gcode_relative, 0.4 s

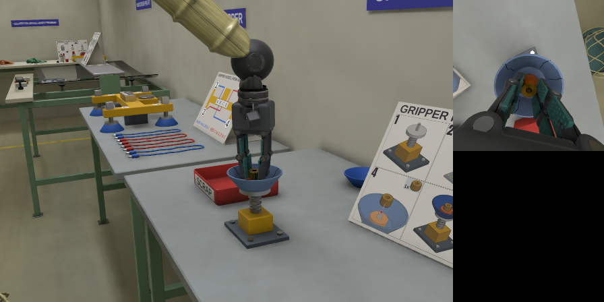R 782 -107 149, 1 1 -100, -88 48 0, 27. Camera 585 -1043 458, 14 95 -27, 99 -15 -3

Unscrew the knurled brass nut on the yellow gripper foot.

G91 G1 X-0.3 Y0.1 Z0.4 A-0.5 B0.0 C45.9 S21.0
